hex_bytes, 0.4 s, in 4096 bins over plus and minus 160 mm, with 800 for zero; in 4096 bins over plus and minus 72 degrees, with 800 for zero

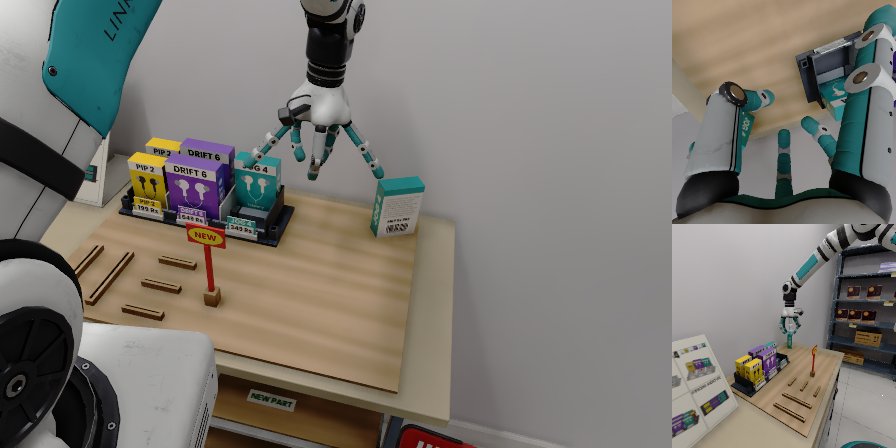R -2 447 720, -7 100 -3, -8 3 100, 47, tips 0 -32 146, 107 -35 135, 18 25 146, -18 25 146, -112 -36 130. Base. Camera 637, 6 63 78, 100 -9 0

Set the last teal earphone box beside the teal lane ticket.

2C78B28327FA836722B3C8008008008217FA7DB800800800800800800800800800800800800
